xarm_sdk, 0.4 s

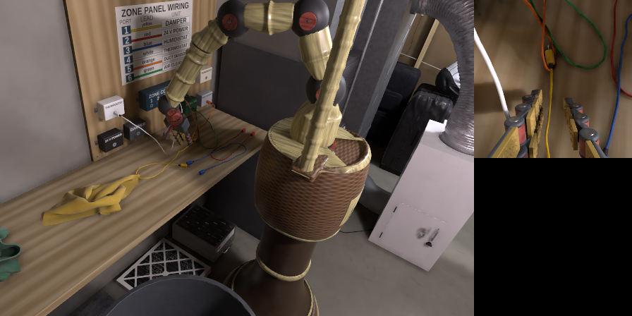R 583 41 923, 9 -50 -86, -98 -18 0, 28. Base. Camera -228 1006 1738, 39 -72 -58, -83 -55 12
arm.set_servo_cartesian([582.6, 40.8, 923.1, 180.0, -30.5, -79.4])
arm.set_gripper_position(179)
base.move(0.0, 0.0, 0.0)

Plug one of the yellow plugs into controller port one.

arm.set_servo_cartesian([593.8, 30.5, 897.6, 180.4, -18.1, -81.1])
base.move(-0.1, 0.0, 0.0)
